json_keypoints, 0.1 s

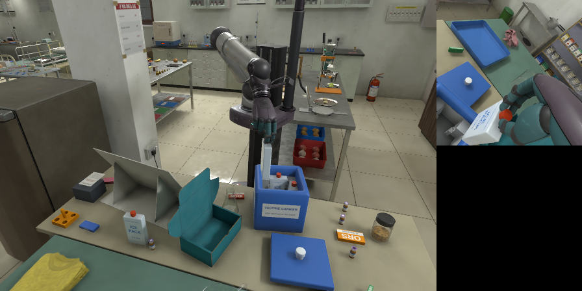R 497 385 383, 1 1 -100, 68 73 2, 10, tips 15 34 124, 25 58 125, 7 60 125, -10 43 56, -22 42 51. Base. Camera 1203 819 793, -64 -60 -47, -68 73 -1
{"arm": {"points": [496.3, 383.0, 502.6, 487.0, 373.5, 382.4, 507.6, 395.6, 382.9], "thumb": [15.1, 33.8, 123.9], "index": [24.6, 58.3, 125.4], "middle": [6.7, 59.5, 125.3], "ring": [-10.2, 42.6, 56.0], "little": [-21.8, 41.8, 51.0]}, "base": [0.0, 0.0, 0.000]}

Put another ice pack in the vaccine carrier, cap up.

{"arm": {"points": [458.5, 366.4, 475.9, 451.4, 360.7, 355.9, 465.4, 375.0, 356.0], "thumb": [17.1, 54.0, 116.1], "index": [22.0, 48.3, 121.6], "middle": [5.8, 49.1, 120.3], "ring": [-10.3, 42.9, 55.6], "little": [-21.1, 41.0, 51.8]}}
